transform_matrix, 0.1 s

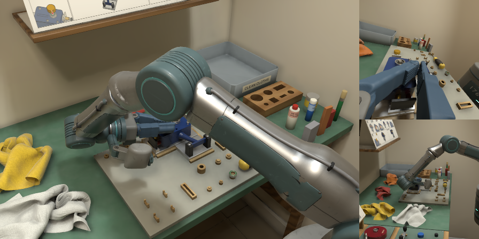R 587 -38 105, -37 -91 -19, -93 37 0, 2. Base. Camera 13 436 695, 59 -53 -60, -66 -75 0
matrix: -0.072 -0.928 -0.365 0.587 -0.174 0.372 -0.912 -0.038 0.982 -0.002 -0.188 0.105; gripper: 0.002
base: 0.000 0.000 0.000

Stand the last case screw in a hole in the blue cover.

matrix: -0.072 -0.930 -0.361 0.588 -0.178 0.368 -0.913 -0.037 0.981 -0.002 -0.192 0.100; gripper: 0.000
